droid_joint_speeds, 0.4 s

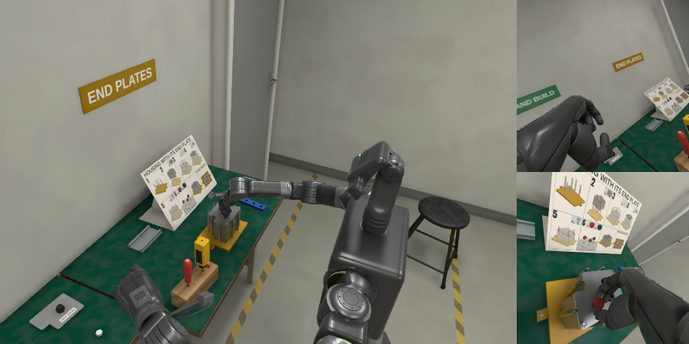R joints 51 39 -51 88 24 -92 78, 560 -316 143, -1 1 -100, 70 -71 -1, 13, tips 15 33 124, 24 61 126, 6 61 125, -10 43 56, -22 42 51. L joints 97 94 -83 112 127 -31 -18, 449 342 447, 44 -49 -75, -74 27 -61, 7, tips 18 -31 106, 18 -63 108, 6 -44 74, -10 -40 66, -21 -39 60. Torso joints 376. Base. Camera 39 782 1138, 28 -79 -54, -93 -37 7

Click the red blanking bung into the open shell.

[-0.01, 0.00, 0.00, -0.01, -0.01, 0.02, 0.00, 1.00, 0.001, 0.011, -0.006, -0.001, -0.005, -0.002, -0.001, -0.006, -0.002, 0.000, 0.000, 0.000, 0.000, 0.000, 0.000, 0.00, 0.00, 0.00, 0.00, 0.00, 0.00, 0.00, 0.93, 0.000, 0.000, 0.000, 0.000, 0.000, 0.000, 0.000, 0.000, 0.000, 0.000, 0.000, 0.000, 0.000, 0.000, 0.000, 0.000, 0.000, 0.000, 0.000]
